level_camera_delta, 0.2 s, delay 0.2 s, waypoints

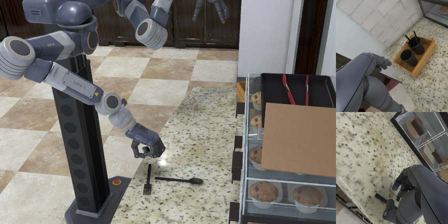R -96 813 1047, 0 99 -14, 100 -1 -3, 10, tips 17 29 106, 17 65 108, 6 43 74, -10 40 66, -21 39 59. L 140 506 1526, 0 100 0, -95 0 31, 96, tips 15 12 123, 21 -106 124, 4 -106 125, -12 -107 122, -28 -104 102. Camera 852, -2 52 86, 100 4 0

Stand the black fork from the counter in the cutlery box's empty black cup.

R499503499500500500499t500500500i500500500m500500500r500500499l500500499 L500500500500500500500
